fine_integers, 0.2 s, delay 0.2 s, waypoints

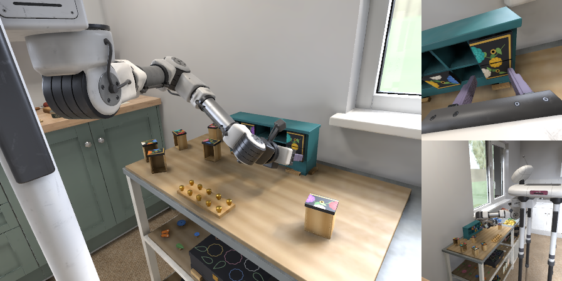R 747 -145 86, 91 0 -42, 0 -100 0, 67. Base. Camera 99 -490 427, 63 69 -36, 71 -70 -8
74678,-14534,8553,-26433,-17,-16955,6676,0,0,0

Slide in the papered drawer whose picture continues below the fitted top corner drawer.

73245,-13139,8553,-26473,14,-16875,6676,41,-32,0
